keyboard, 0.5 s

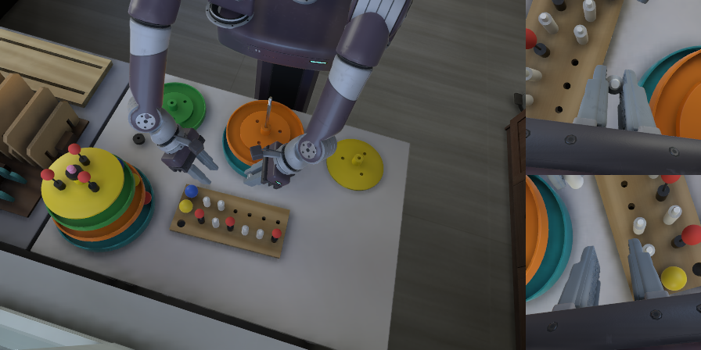R -79 767 366, 54 82 -20, -37 1 -93, 32. L 29 768 359, -57 82 4, 7 1 100, 16. Base. Camera 887, 7 90 43, 100 -8 0

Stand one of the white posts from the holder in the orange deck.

L> d62 r26 w97 x8
